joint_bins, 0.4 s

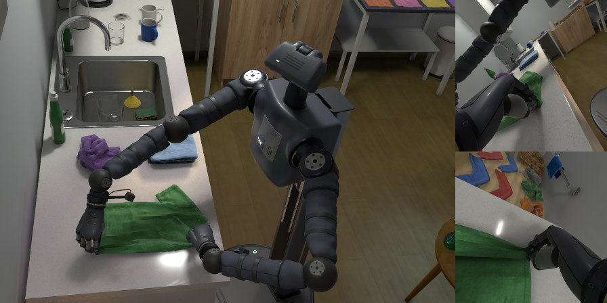R joints 76 -7 -75 18 94 -51 -42, 718 37 22, 0 0 -100, 56 83 0, 0, tips 15 47 121, 21 60 126, 4 56 125, -12 52 122, -27 54 110. L joints 59 62 -86 106 137 -49 -90, 391 134 23, -6 -42 -91, 14 90 -42, 0, tips 16 -46 122, 21 -59 126, 4 -55 125, -12 -51 122, -28 -53 109. Torso joints 755. Base. Camera 917 1126 1434, -37 -65 -66, -91 41 11

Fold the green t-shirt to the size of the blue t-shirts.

128 129 128 130 128 128 129 28 126 104 137 129 139 133 127 135 130 128 132 128 128 132 128 128 128 128 128 128 128 128 20 125 151 137 129 116 132 127 122 131 128 124 128 128 125 128 128 128 128 128
